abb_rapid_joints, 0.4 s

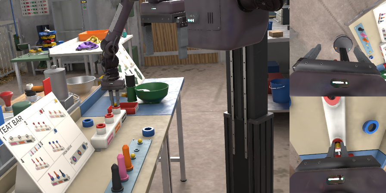R joints 52 108 -118 91 -25 11 36, 102 -626 104, 0 0 -100, 64 -77 0, 16. L joints 140 34 -125 104 -78 38 151, 467 181 482, 0 0 -100, 0 -100 0, 110. Torso joints 897. Base. Camera 1075 862 639, -59 -76 -28, -77 63 -9
T_ROB_R: MoveAbsJ [51.9,108.3,-118.4,90.5,-24.9,10.7,36.0], vmax, fine, tool0;
T_ROB_R: g_MoveTo 16.4;
T_ROB_L: MoveAbsJ [139.9,34.3,-124.9,104.3,-77.7,37.5,151.5], vmax, fine, tool0;
T_ROB_L: g_MoveTo 110.0;
Set_torso [897.5];
Set_base [0.0,0.0,0.0];

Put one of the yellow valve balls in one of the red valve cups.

T_ROB_R: MoveAbsJ [52.0,107.7,-119.0,90.1,-24.3,10.7,36.3], vmax, fine, tool0;
T_ROB_R: g_MoveTo 36.4;
